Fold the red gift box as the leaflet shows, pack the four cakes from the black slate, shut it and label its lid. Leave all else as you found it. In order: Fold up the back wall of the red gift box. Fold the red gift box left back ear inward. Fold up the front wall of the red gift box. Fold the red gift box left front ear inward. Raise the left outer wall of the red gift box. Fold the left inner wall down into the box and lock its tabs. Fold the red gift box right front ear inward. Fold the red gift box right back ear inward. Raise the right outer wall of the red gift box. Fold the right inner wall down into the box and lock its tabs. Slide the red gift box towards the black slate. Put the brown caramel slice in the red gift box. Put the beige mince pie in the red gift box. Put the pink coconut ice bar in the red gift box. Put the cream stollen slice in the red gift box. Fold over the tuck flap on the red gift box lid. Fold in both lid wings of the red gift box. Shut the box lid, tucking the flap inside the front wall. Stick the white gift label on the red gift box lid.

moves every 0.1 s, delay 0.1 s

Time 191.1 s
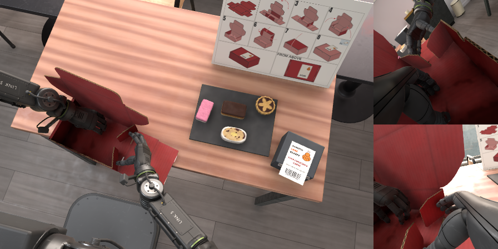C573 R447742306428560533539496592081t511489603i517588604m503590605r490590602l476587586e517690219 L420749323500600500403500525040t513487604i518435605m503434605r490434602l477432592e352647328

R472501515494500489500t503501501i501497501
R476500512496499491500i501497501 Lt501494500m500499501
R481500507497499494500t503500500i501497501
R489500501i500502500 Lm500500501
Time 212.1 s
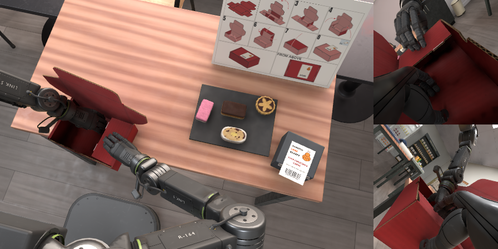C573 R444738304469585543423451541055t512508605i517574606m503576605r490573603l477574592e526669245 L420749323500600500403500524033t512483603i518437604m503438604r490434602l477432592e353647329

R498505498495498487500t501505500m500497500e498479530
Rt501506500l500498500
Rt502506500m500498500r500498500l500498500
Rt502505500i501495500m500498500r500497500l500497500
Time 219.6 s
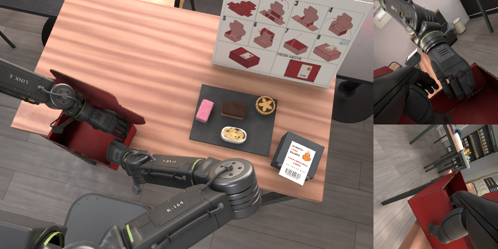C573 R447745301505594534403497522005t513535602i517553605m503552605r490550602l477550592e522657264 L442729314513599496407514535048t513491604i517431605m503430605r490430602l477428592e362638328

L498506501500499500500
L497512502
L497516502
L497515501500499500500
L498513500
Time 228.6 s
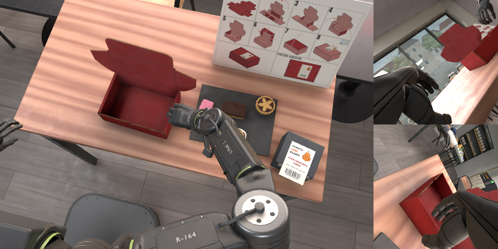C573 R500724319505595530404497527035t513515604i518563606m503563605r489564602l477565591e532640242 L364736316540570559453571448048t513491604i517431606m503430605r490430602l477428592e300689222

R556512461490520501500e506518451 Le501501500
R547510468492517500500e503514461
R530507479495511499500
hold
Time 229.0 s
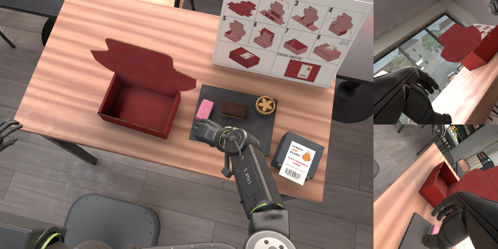C573 R516727307509598520411499545035t513515604i518563606m503563605r489564602l477565591e533645229 L364736316540570559453571448048t513491604i517431606m503430605r490430602l477428592e301690222

R503500497
hold
hold
hold
hold
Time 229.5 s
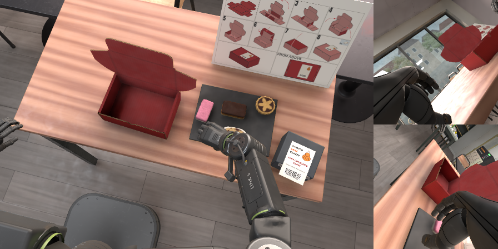C573 R517728307510598519412500547035t513515604i518563606m503563605r489564602l477565591e533645228 L364736316540570559453571448048t513491604i517431606m503430605r490430602l477428592e301690222

Rt500499500i500501500
Rt500494501i501508501m501504501r500495498l500499500
Rt500485501i501515501m501513501r501483489l502487498
Rt500478500i502522500m502521501r502470469l504474486
Rt500479498i502519498m502522499r502475462l505469468
Rr502487468l503480464
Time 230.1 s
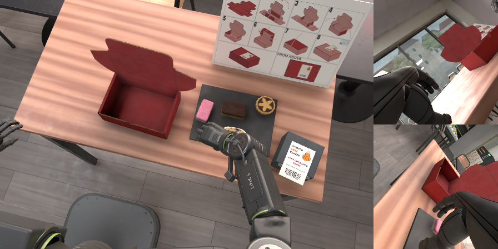C573 R517728307510598519412500547069t513499605i519581606m504579607r491539583l480546585e533645228 L364736316540570559453571448048t513491604i517431606m503430605r490430602l477428592e301690222

Rr501498484l501494474
Rr500500494l500500488
Rr500500496l500500495
R500498499r500501496 L499498500
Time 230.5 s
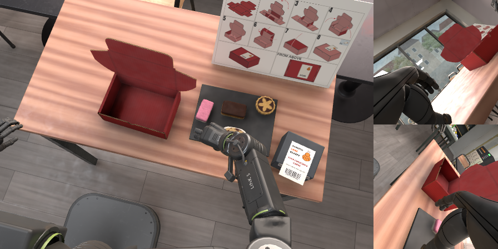C573 R517728307510598519412500547081t513489603i520589604m506589605r492533559l482533552e533645228 L364736316540570559453571448048t513491604i517431606m503430605r490430602l477428592e301690222

R500493499e500494500 L499494499e501494499
R499486499e500486501 L499487499e501486499
R499478500e500479501 L500478499e501478499
R499471499e500474499 L500471499e500473500
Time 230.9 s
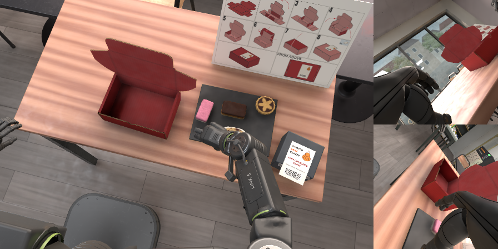C573 R517725307510598519412500547081t513489603i520589604m506589605r492534556l482533550e533641228 L364733316540570559453571448048t513491604i517431606m503430605r490430602l477428592e301686221

R499466499e500472497 L500466500e498470499
R499467499e500472498 L499468500e498470500
R499470499e500472500 L499471499e499471500
R499472500e500472501 L499473499e500472500
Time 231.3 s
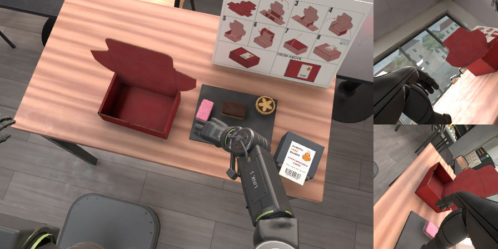C573 R517715307510598519411500547081t513489603i520589604m506589605r492534556l482533550e533632227 L364722316540570559453571448048t513491604i517431606m503430605r490430602l477428592e300676221

R500472500e500473501 L499473499e501473500
R500472500e500473501 L499473500e501473500
R499472499e500472500 L499472500e501473500
R499472499e500472500 L500472500e500472500
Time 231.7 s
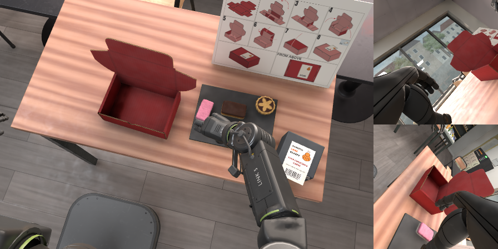C573 R517705307510598519412500547081t513489603i520589604m506589605r492534556l482533550e533623227 L364713316540570559453571448048t513491604i517431606m503430605r490430602l477428592e300667221

R499471499e500472500 L500472499e500472500
R499471499e500472500 L500472499e500472500
R499473499e500472501 L499474499e501473500
R499478499e500473504 L499478499e502475500
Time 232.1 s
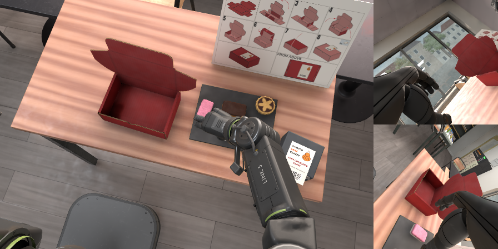C573 R517696307510598519412500547081t513489603i520589604m506589605r492534556l482533550e533614227 L364704316540570559453571448048t513491604i517431606m503430605r490430602l477428592e300658221

R500485500e500481504 L499486499e502483501
R500493500 Le501491501
hold
R499499499
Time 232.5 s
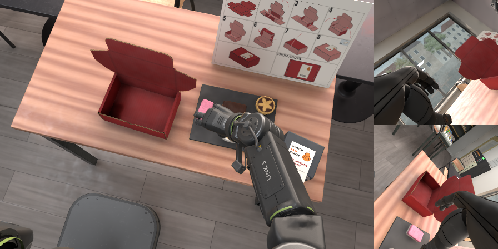C573 R517692307510598519412500547081t513489603i520589604m506589605r492534556l482533550e533609228 L364700316540570559453571448048t513491604i517431606m503430605r490430602l477428592e301654222

hold
hold
B503499500
B512495500
B525489501
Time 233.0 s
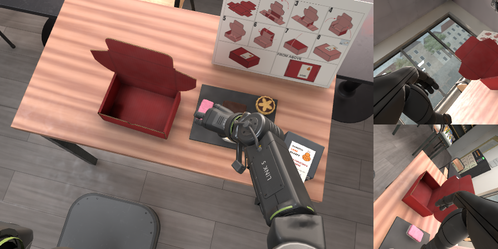C573 R517691307510598519412500547081t513489603i520589604m506589605r492534556l482533550e534609229 L364699316540570559453571448048t513491604i517431606m503430605r490430602l477428592e302654223

B537483501
R504503506499500501500 B547479501
R504503505 B552477502
B553476502
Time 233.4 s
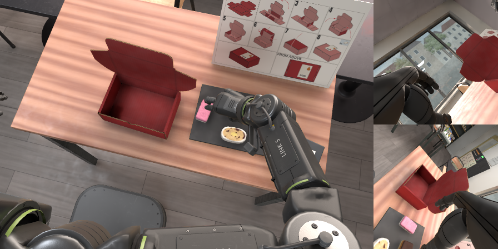C573 R528691322510598519411500546081t513489603i520589604m506589605r492534556l482533550e547609247 L375700331540570559453571448048t513491604i517431606m503430605r490430602l477428592e314654239

L499499499 B550477502
B544480501
B534485501
B522490500
